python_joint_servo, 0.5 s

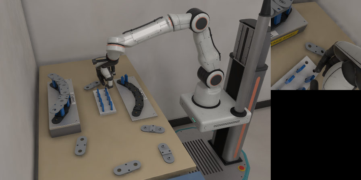R joints -1 16 91 -53 80 62, 649 -73 67, -4 13 -99, 29 -95 -14, 10, tips 25 44 155, 25 89 157, 9 61 105, -14 57 94, -30 55 84. Torso joints 354. Base. Camera 809 1116 828, -22 -81 -55, -96 27 0
arm.servo_j([-0.024, 0.277, 1.583, -0.928, 1.400, 1.077])
arm.gripper.move(0.010)
arm.move_thumb(0.025, 0.044, 0.155)
arm.move_index(0.025, 0.089, 0.157)
arm.move_middle(0.009, 0.061, 0.105)
arm.move_ring(-0.014, 0.057, 0.094)
arm.move_little(-0.030, 0.055, 0.084)
torso.move(0.354)
base.move(0.000, 0.000, 0.000)

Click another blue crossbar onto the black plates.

arm.servo_j([-0.020, 0.281, 1.626, -0.915, 1.338, 1.105])
arm.move_index(0.024, 0.089, 0.157)
arm.move_middle(0.009, 0.062, 0.105)
